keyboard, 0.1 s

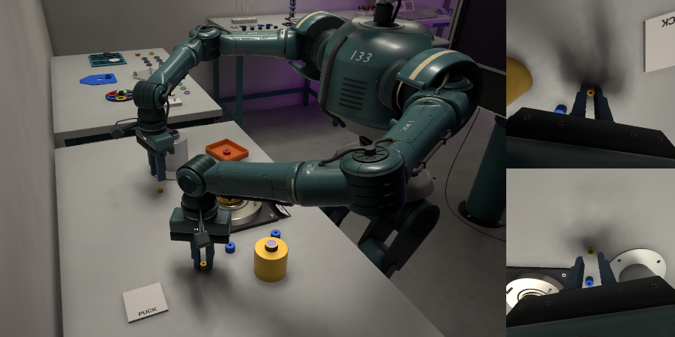R -230 536 868, 0 100 -1, -63 0 78, 26. L -87 580 598, 0 100 0, -100 0 8, 14. Base. Camera 593, 1 51 86, 100 -2 0

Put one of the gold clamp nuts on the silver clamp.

L> r1 x14
